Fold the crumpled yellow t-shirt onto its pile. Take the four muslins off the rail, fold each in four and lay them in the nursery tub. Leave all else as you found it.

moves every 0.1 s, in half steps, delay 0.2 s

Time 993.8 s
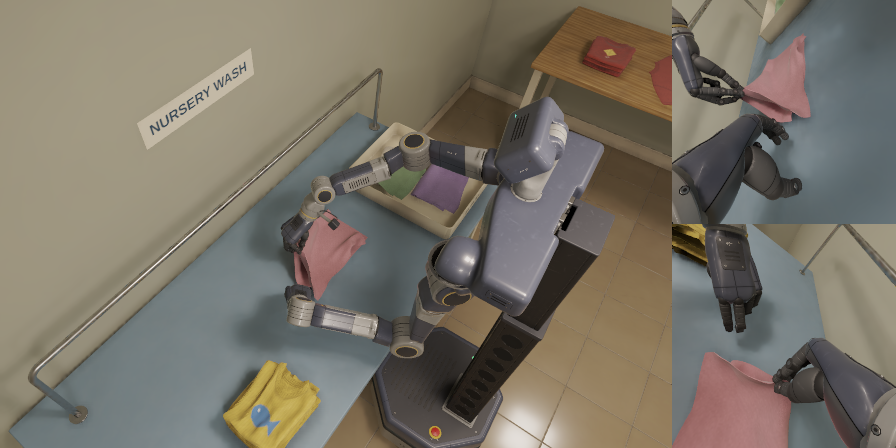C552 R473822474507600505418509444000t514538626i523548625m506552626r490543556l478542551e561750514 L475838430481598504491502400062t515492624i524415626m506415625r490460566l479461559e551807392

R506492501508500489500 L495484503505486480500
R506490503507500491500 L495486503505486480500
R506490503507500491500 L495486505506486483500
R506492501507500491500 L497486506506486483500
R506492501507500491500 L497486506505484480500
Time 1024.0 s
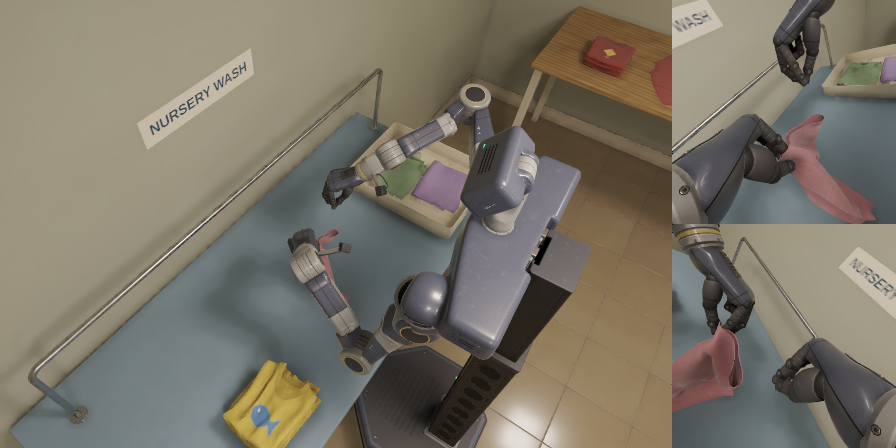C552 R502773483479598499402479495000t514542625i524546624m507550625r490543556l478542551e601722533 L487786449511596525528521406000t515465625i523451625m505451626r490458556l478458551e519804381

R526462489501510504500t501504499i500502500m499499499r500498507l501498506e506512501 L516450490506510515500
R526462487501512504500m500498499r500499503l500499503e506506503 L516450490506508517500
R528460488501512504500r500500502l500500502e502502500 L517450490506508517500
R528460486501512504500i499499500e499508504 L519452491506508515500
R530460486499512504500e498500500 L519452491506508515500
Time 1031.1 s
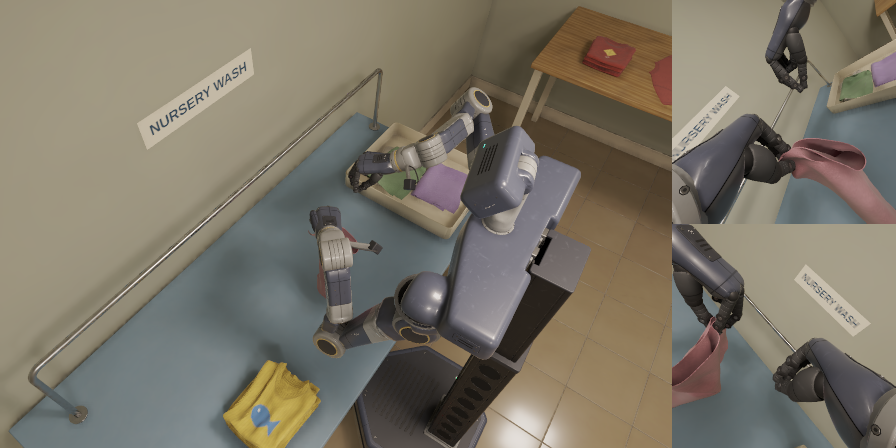C552 R517749477470595506407469519000t514542625i523550625m506551626r490541563l479540557e600724534 L496757445484592536502537407000t515465625i523451625m505451626r490458556l478458551e503793387

hold
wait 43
R503502505497506510500t501501499i500501500m500500499r500500501 L484494516502498500500
R507506511491512519500t501487502i502515503m501514502l500500501 L467490536502496500500
R508508513489514521500t501468501i503533502m501528501r500500502 L462492541500494500500
R507508511489514521500t500461500i500537500m500537500l500500501 L464492539500494500500
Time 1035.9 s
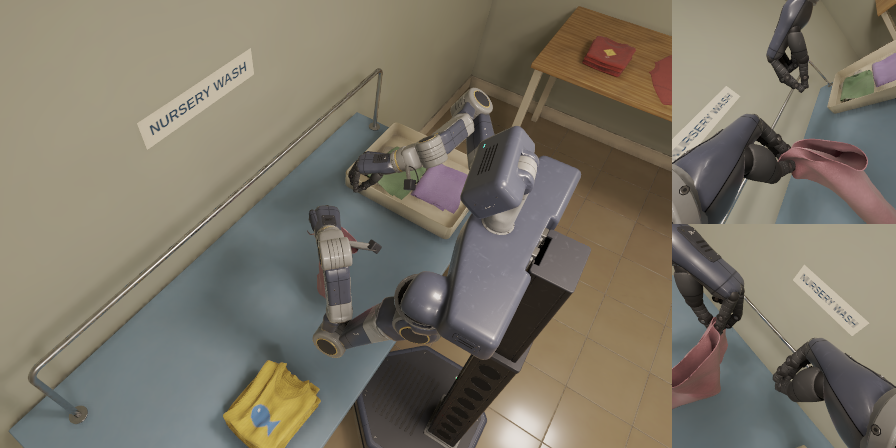C552 R517750478465594505409465523000t514541625i523551626m506552626r490541564l479540558e603728534 L493756448484592536503537407000t515465625i523451625m505451626r490458556l478458551e502792388

R505508509489512521500t500471498i498523498m499525499l500500501 L465490537500494500500
R503508506489512519500i498514497m499515498r500499501 L465490534502494502500
R501508506489514519500 L467492532502494502500
R501510506489514521500i500504499l501499501 L470492530500494500500
R501510506489514521500e511544495 L472492528500496500500
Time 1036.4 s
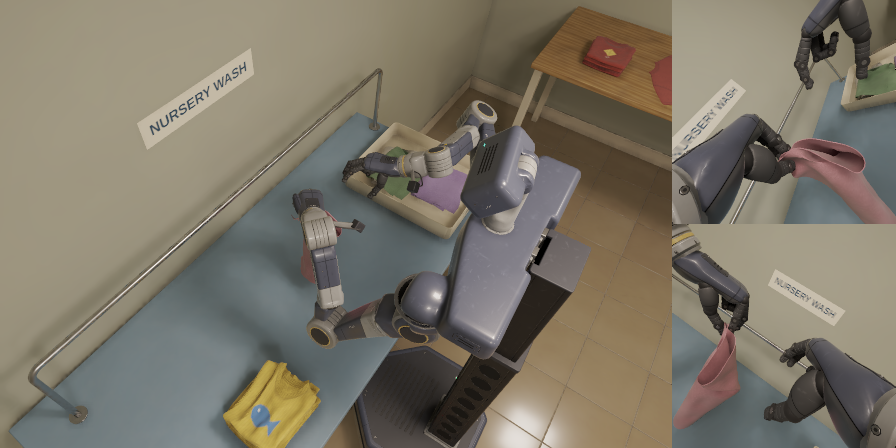C552 R518752481448586501421452538076t515501625i524591626m506592626r490540566l478540559e608740534 L483754459482592535508537407000t515465625i523451625m505451626r490458556l478458551e498788392

R499508506489514521500 L474492529502496500500
R497508504489514519500 L474494525502494500500
R497508504489514519500 L477494523502494500500
R495510503491514521500 L479494519500494502500
R495510503491514521500 L481494518500494502500
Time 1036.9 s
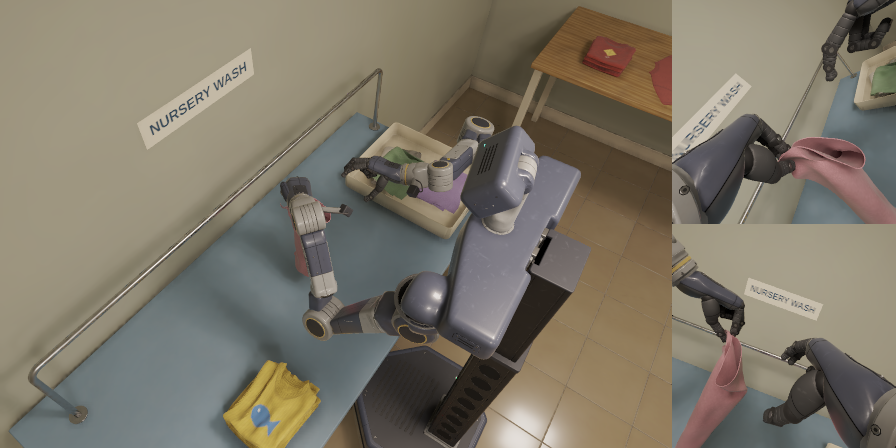C552 R516754483433574500437443554079t515499625i524594625m506593625r490540566l479539560e609754532 L475753467480592534513537408000t515465625i523451625m505451626r490458556l478458551e496784395

R496510501489512521500 L484496516502494500500
R495510503489512521500 L488498514502494500500
R495508503489514519500e495542481 L490498511
R494508501491514519500e488536482 L491498507500496500500
R490510499492512517500e487536480 L491498507
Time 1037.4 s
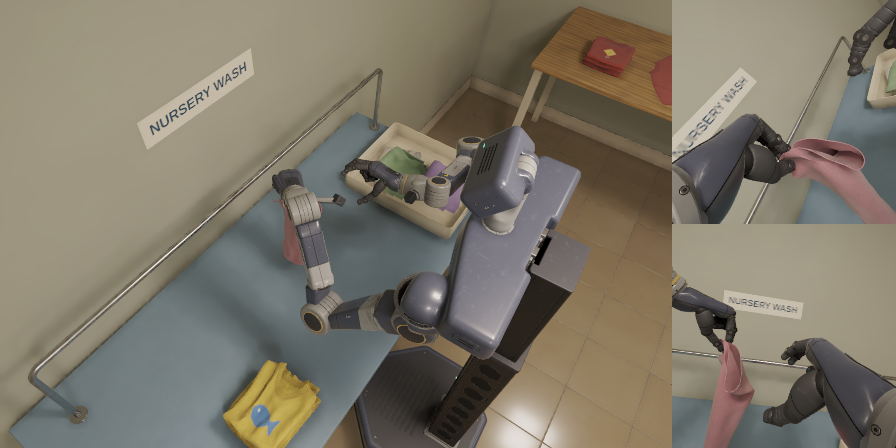C552 R514757485420560502457439567079t515499625i524594625m506593625r490540566l479539560e609768527 L470752473478592533517537409000t515465625i523451625m505451626r490458556l478458551e495782397

R486510496492510517500e483536477 L493498507
R483510492492512517500e475540478 L493498505502498500500
R481510489490512517500e469540476 L495498505
R480512487490512517500e467536473 L495498503500498500500
R478512487492512517500e466534471 L495498503
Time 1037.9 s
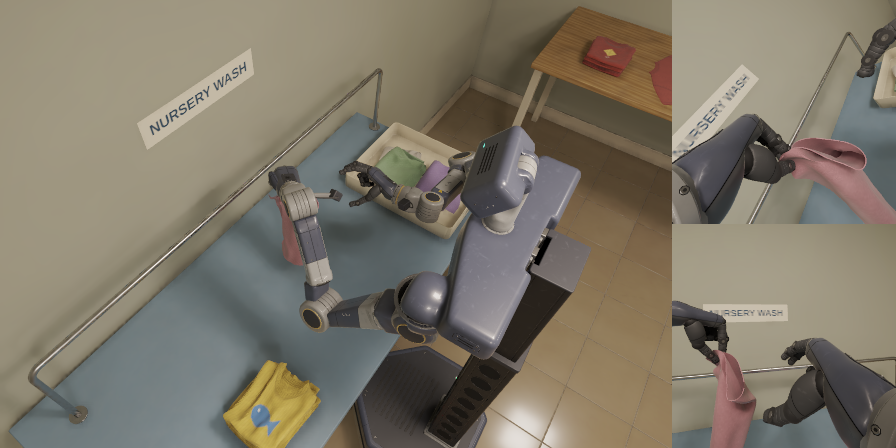C552 R510759484412546507475440576079t515499625i524594625m506593625r490540566l479539560e603779520 L467752475478592533519537409000t515465625i523451625m505451626r490458556l478458551e495781398

R476510485492510517500 L495500503500498500500
R474510482492510517500 L498500502
R474510482492512517500 L500498500
R474510482492510515500 L500498500500498500500
R486506488495506509500
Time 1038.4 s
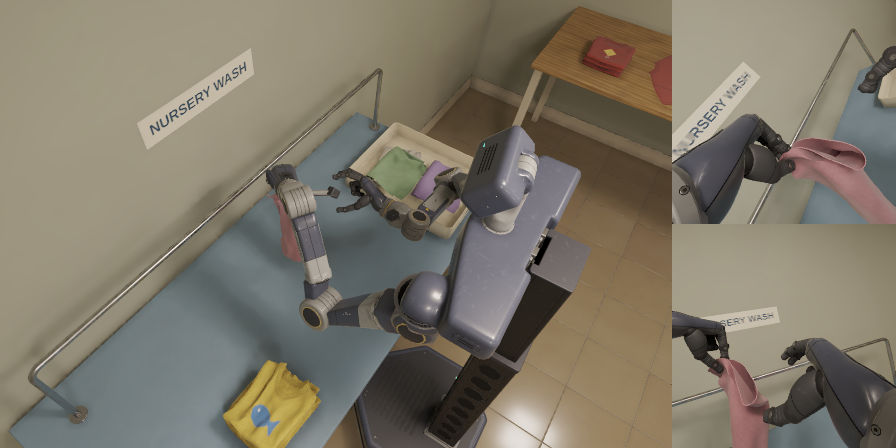C552 R503762481406532514493444583079t515499625i524594625m506593625r490540566l479539560e593788511 L466752477477592532521537409000t515465625i523452625m505451626r490458556l478458551e494780399

L502498498
R502500498
hold
hold
hold
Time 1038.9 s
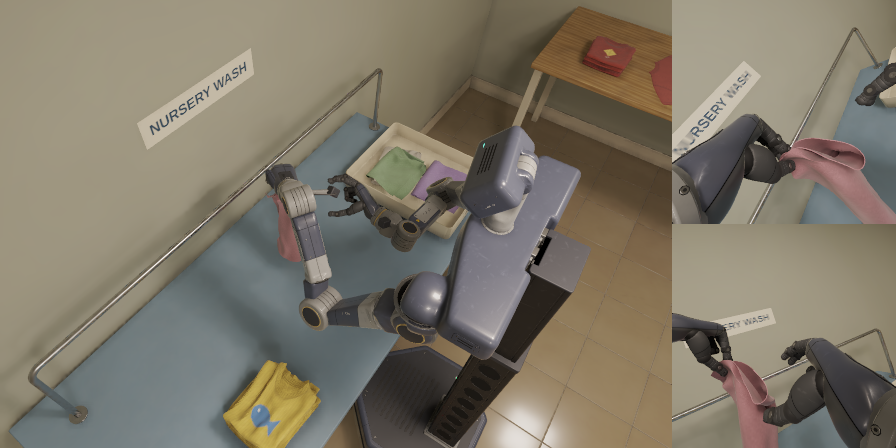C552 R500763479405527517500447585079t515499625i524594625m506593625r490540566l479539560e590790508 L465752477477592532521537410000t515465625i523452625m505451626r490458556l478458551e494780399

hold
hold
hold
hold
hold
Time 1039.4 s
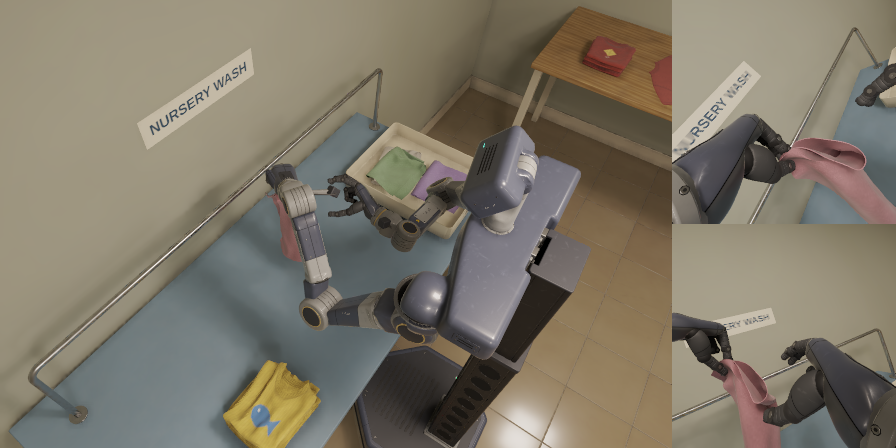C552 R500763479405527516499447585079t515499625i524594625m506593625r490540566l479539560e590790508 L465752477477592532521537410000t515465625i523452625m505451626r490458556l478458551e494780399

hold
hold
hold
hold
hold
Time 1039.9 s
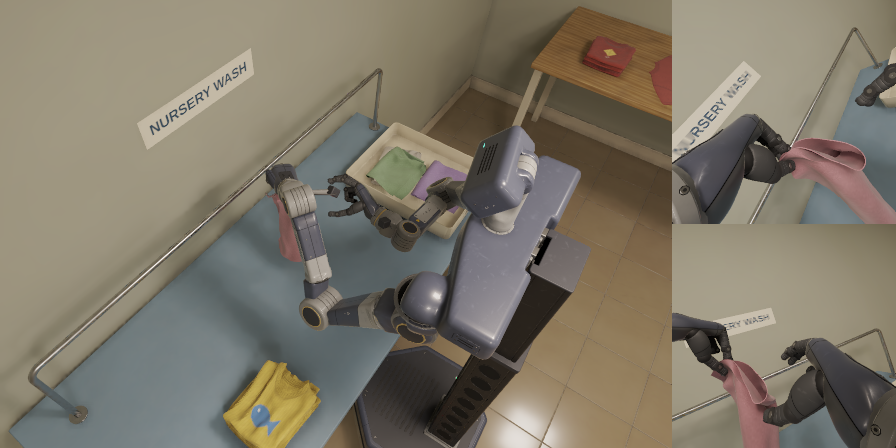C552 R500763479405527516499447585079t515499625i524594625m506593625r490540566l479539560e590790508 L465752477477592532521537410000t515465625i523452625m505451626r490458556l478458551e494780399

hold
R486508498t500503500i500497500m500497500
R472518496t500504500m500498500r500500499l500500499
R468520496t500502500m500498500
R470518498t500503500i500497500m500498500e480498495
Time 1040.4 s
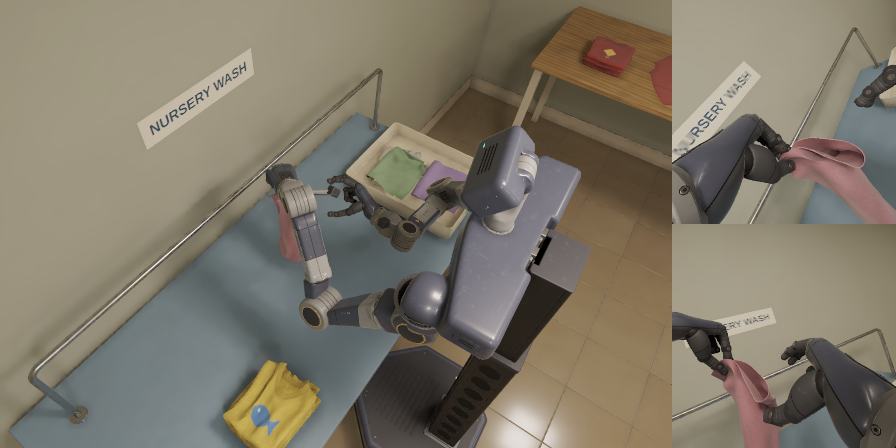C552 R498765479405527516499447585076t515501625i524592625m506592625r490540566l479539560e589791507 L465752477477592532521537410000t515465625i523452625m505451626r490458556l478458551e494780399

R470516498t500501500i500499500m500499500e480496497
R472514500r500501500l500500501e482498496
R475510503t500499500i500501500e486498496
R477506503e488496498
R479504505e488494500
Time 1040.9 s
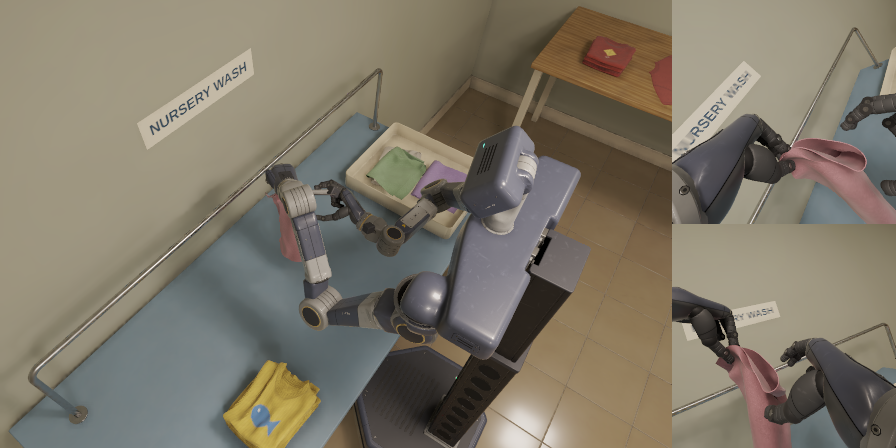C552 R489770479405527517500447585071t515504625i524590625m506590625r490540566l479539560e584790505 L465752477477592532521537410000t515465625i523452625m505451626r490458556l478458551e494780399

R479504507
R479502507
R481502505
R483502506
R485500508
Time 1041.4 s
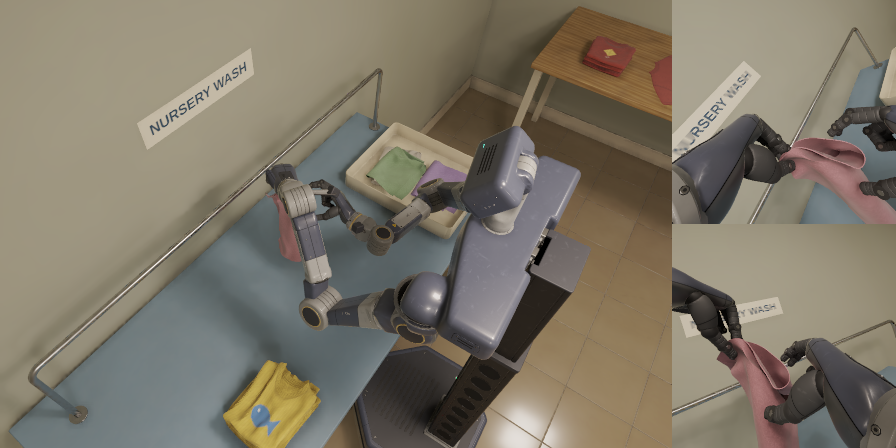C552 R482771481405527516499447585072t515503625i524590625m506590625r490541566l479539560e581789505 L465752477477592532521537410000t515465625i523452625m505451626r490458556l478458551e494780399

hold
R500498500
hold
hold
hold
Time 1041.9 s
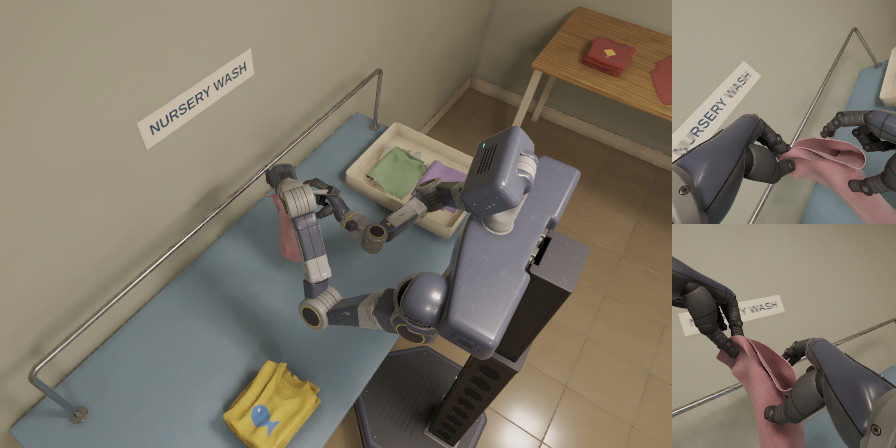C552 R479771482405527516499447585072t515503625i524590625m506590625r490541566l479539560e581789505 L465752477477592532521537410000t515465625i523452625m505451626r490458556l478458551e494780399

R510496497
R517494496
R521494497
R520494499
hold
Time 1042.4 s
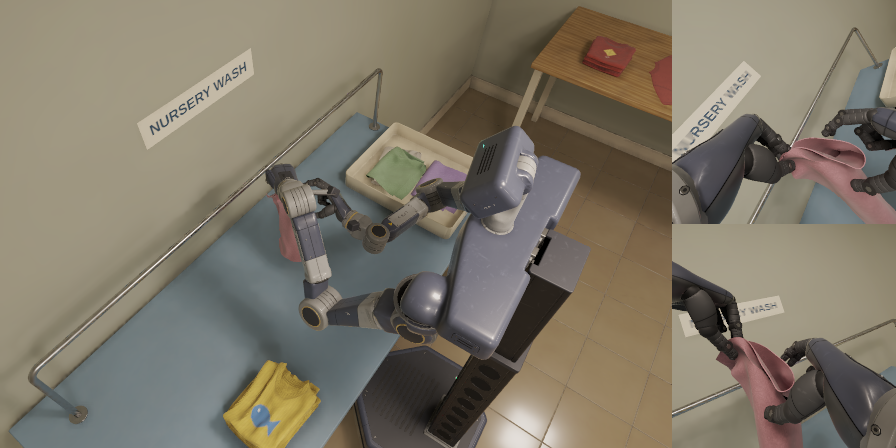C552 R481770482405527516499447585072t515503625i524590625m506590625r490541566l479539560e582789506 L465752477477592532521537410000t515465625i523452625m505451626r490458556l478458551e494780399

R504498499
hold
hold
R502498500t500503500i500495500m500496500
R502496500t500511500i500487500m500488500
R502496502i500487500m500488500
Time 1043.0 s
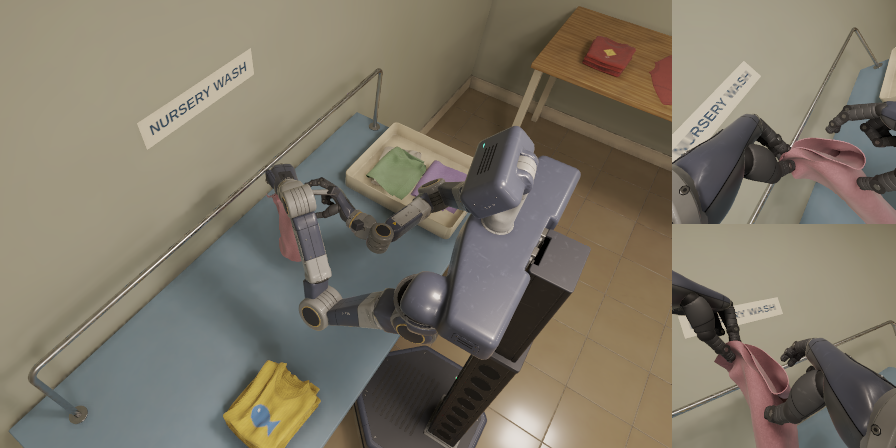C552 R483770482405527516499447585071t515503625i524589625m506589625r490541566l479539560e583790506 L465752477477592532521537410000t515465625i523452625m505451626r490458556l478458551e494780399

R502496502t500510500i500495500m500495500
R502494502t500503500i500497500m500496500
R502494502t500502500e495492505
R502496502t500500499i500499500m500499500
R500496502t500506499i500497500m500497499r500500499l500500499
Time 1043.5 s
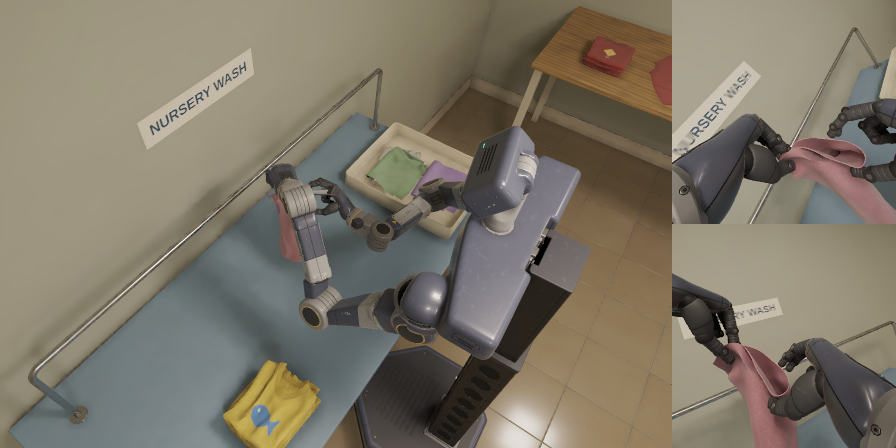C552 R483769483405527516499447585047t515515625i524577625m506577625r490541566l479539560e583789507 L465752477477592532521537410000t515465625i523452625m505451626r490458556l478458551e494780399

R500496502t500502500i500499500m500499500r500499500
R502496502t500506500i500497500m500496500r500500499
Rt500499500i500501500m500501500r500500501
hold
Rm500502500l500500501
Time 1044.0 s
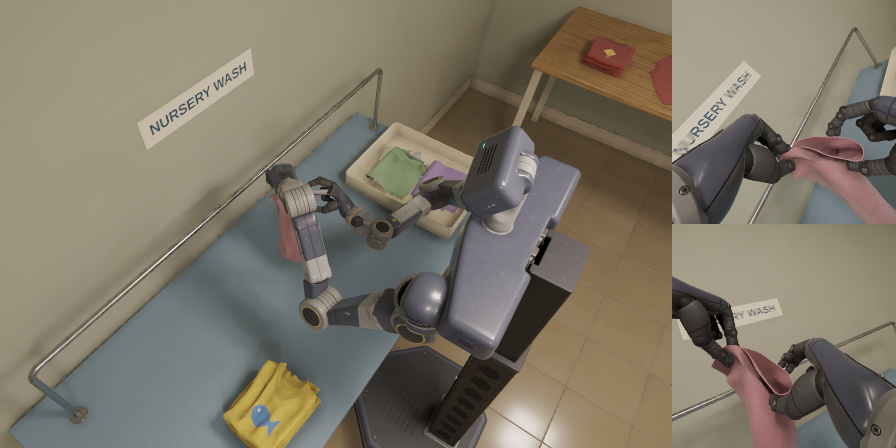C552 R483768484405527516499447585040t515519624i524575625m506575625r490540566l478539559e583788507 L465752477477592532521537410000t515465625i523452625m505451626r490458556l478458551e494780399

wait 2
R498500502
R494500503
R493500505
R493500505
R493500505
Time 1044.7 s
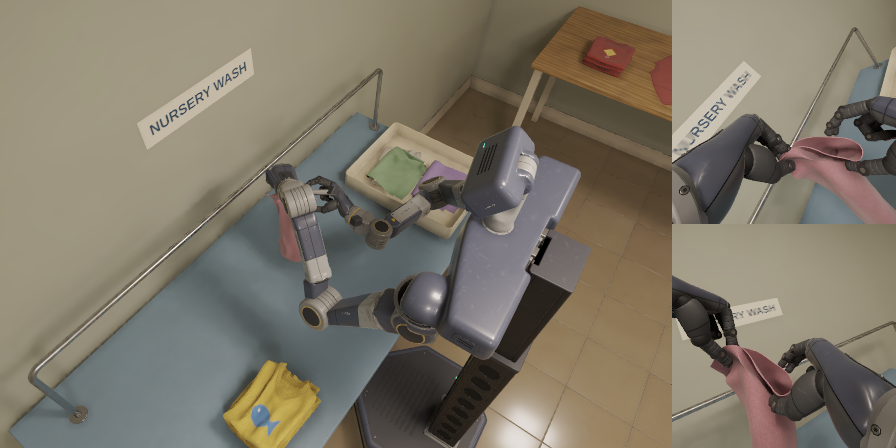C552 R482768485405527516499447585043t515518624i524576625m506576625r490540566l478539560e583788507 L465752477477592532521537410000t515465625i523452625m505451626r490458556l478458551e494780399

R495500505
R497498504
hold
hold
hold
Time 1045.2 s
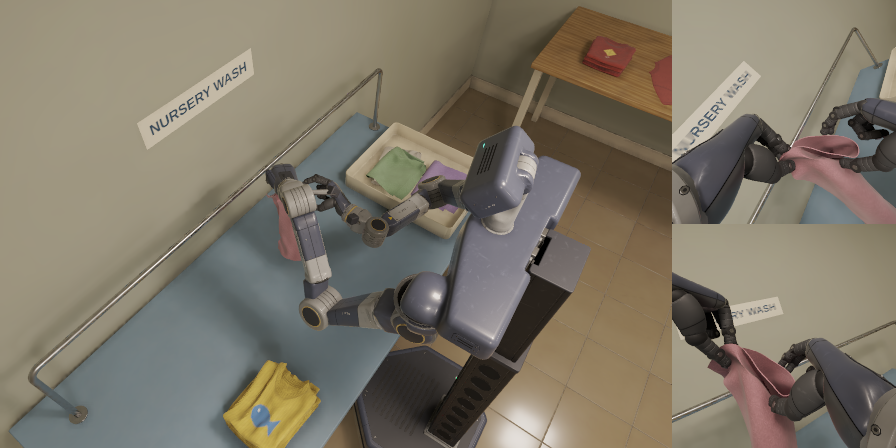C552 R480769486405527516499447585043t515518624i524576625m506576625r490540566l478539560e582788508 L465752477477592532521537410000t515465625i523452625m505451626r490458556l478458551e494780399

R502494498
R500488500
R498484500
R498486500
R500490500
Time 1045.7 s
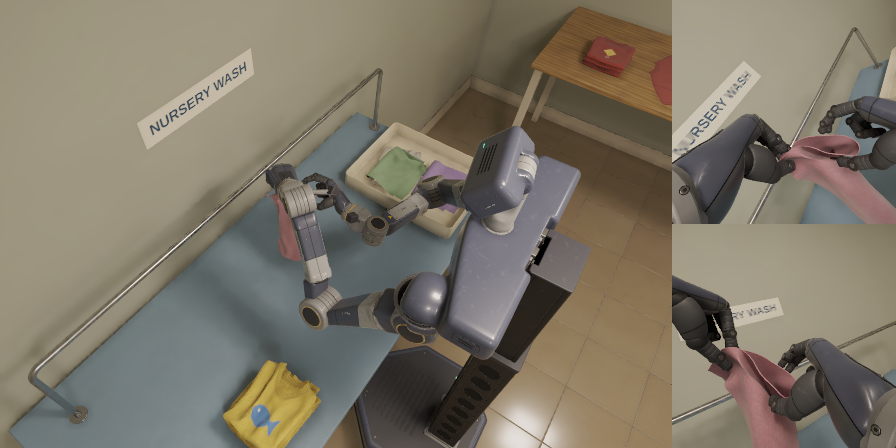C552 R479767486405527516499447585043t515518624i524576625m506576625r490540566l478539560e582787508 L465752477477592532521537410000t515465625i523452625m505451626r490458556l478458551e494780399

hold
hold
hold
hold
hold
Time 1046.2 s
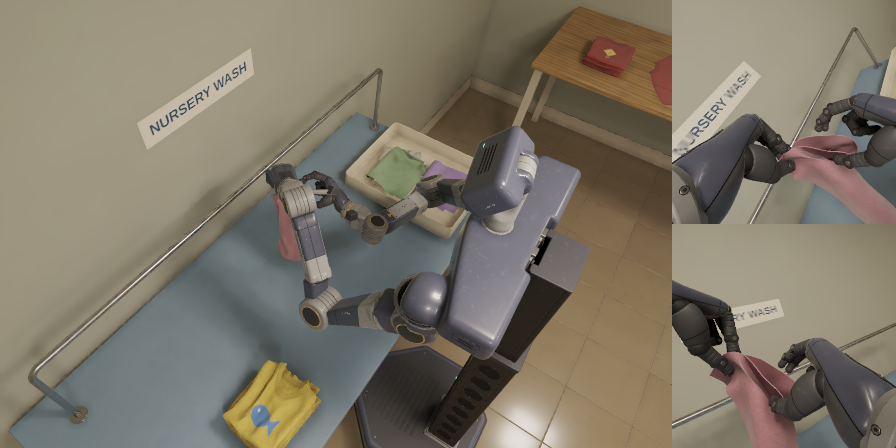C552 R479765486405527516499447585043t515518624i524576625m506576625r490540566l478539560e581787508 L465752477477592532521537410000t515465625i523452625m505451626r490458556l478458551e494780399

R502500500
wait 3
Rt500504500i500496500m500496500
Rt500505500i500495500
Rm500495500
Rt500504500i500496500m500496500
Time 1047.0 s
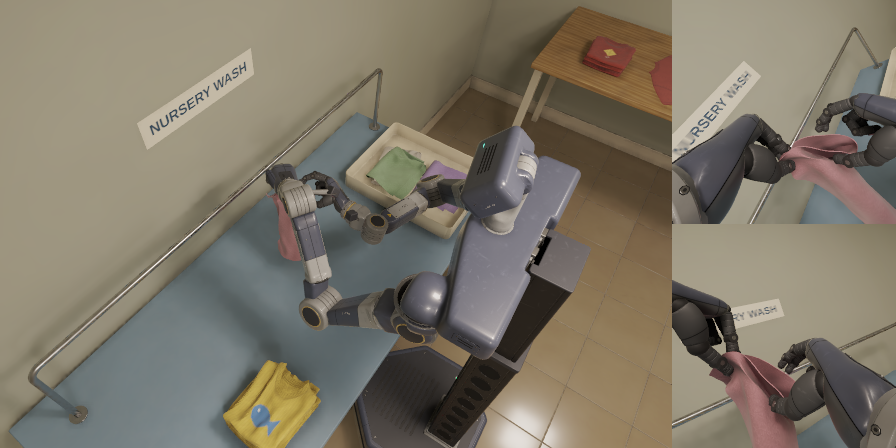C552 R479766487405527516499447585037t515521624i524573625m506573625r490540566l478539560e581787508 L465752477477592532521537410000t515465625i523452625m505451626r490458556l478458551e494780399

Ri500496500m500495500
Rt500503500i500496500m500495500
Rt500503500i500496500m500495500
Rt500503500i500496500m500495500
Rt500503500i500496500m500495500
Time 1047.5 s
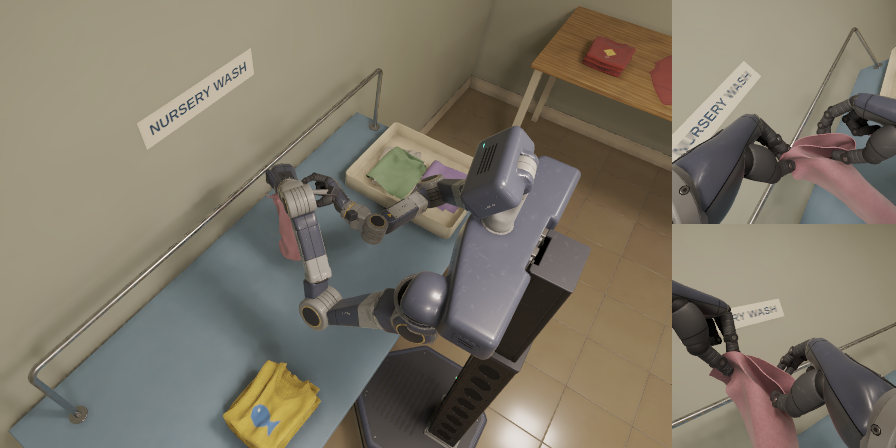C552 R479766487405527516499447585026t515525624i524567625m506566625r490540566l478539560e581787508 L465752477477592532521537410000t515465625i523452625m505451626r490458556l478458551e494780399

Rt500504500i500495500m500495500
Ri500495500m500495500
Rt499504500i500495500m500495500
Rt499504500i500495500m500495500
Rt500504500i500495500m500495500
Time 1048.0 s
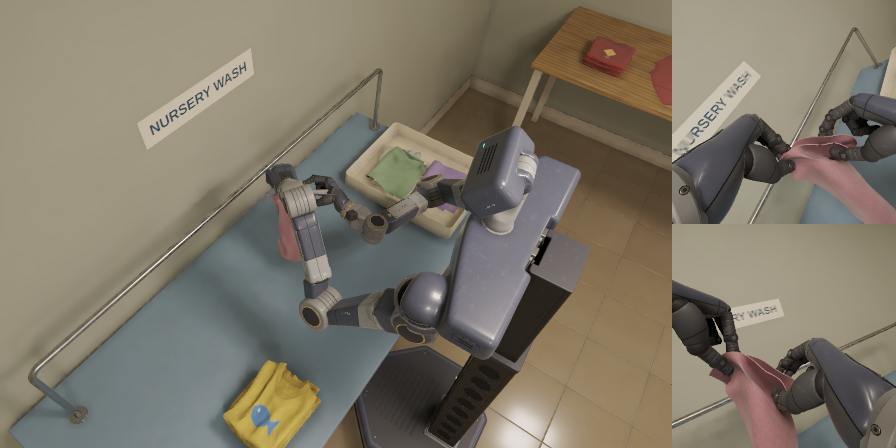C552 R479766487405527516499447585013t515530624i524559625m506558625r490540566l478539560e581787508 L465752477477592532521537410000t515465625i523452625m505451626r490458556l478458551e494780399

Rt500504500i500495500m500495500
Rt500504500i500495500m500495500
Rt500504500i500494500m500495500
Rt500505500i500494499m500495500
Rt500506500i499494499
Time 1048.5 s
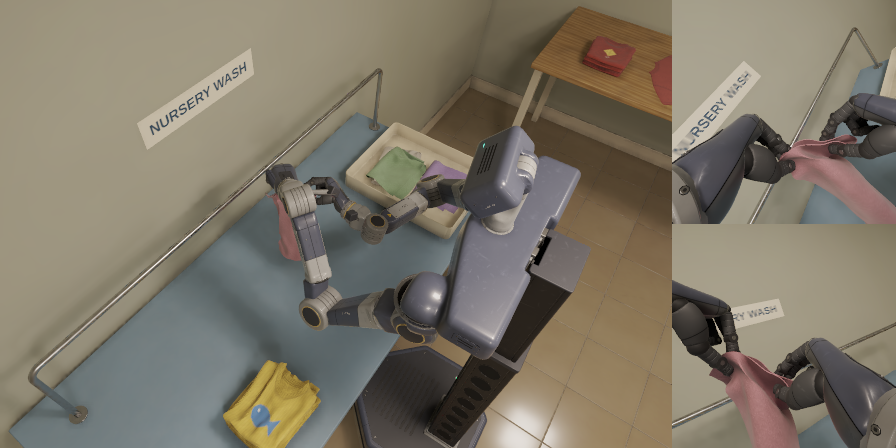C552 R479766487405527516499447585001t515535625i524552626m506551626r490540566l478539560e581787508 L465752477477592532521537410000t515465625i523452625m505451626r490458556l478458551e494780399

Rt500504499i499498499m500498499
Rt501511497i498494498m499494497r500500499l501500499
Rt502518494i498492497m499490495r500500497l501500497
Rt502522492i497491496m499489494
Rr500500497l501500497
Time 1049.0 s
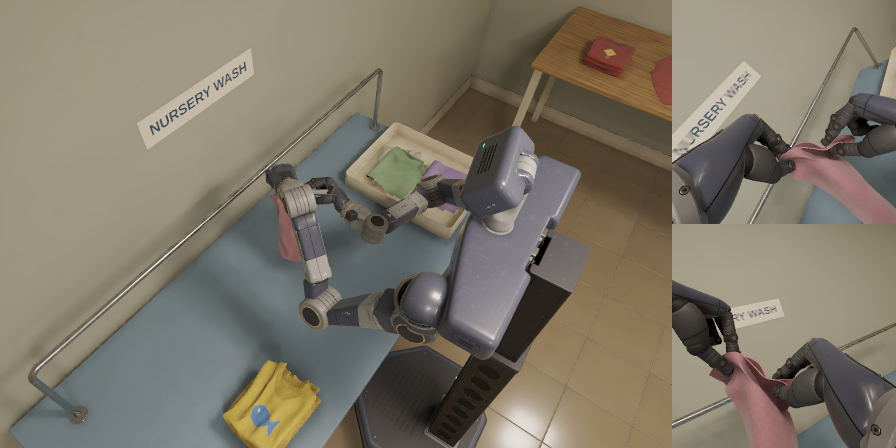C552 R479766487405527516499447585000t515534625i524549625m507550627r490540565l479539559e581787508 L465752477477592532521537410000t515465625i523452625m505451626r490458556l478458551e494780399

Rt502521493r500500497l501501497
Rr500500497
Rr500500497l500500498
Rr500500497l500500498
Rl500500498
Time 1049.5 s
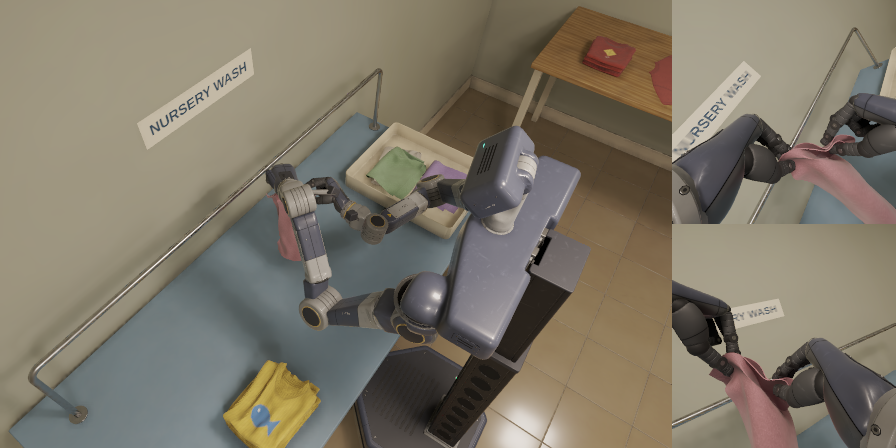C552 R479766487405527516499447585000t515535625i524550625m509550627r490540560l479540554e581787508 L465752477477592532521537410000t515465625i523451625m505451626r490458556l478458551e494780399

Rr500501498l500501498
hold
R504498499502498498500r499501498l500501499 L503498496
R508494501505494491500r499501499l500501499e509486519 L505498495500502500500
R512490504508490485500 L507498491
R512488504510488483500r500502499 L507498491500502502500
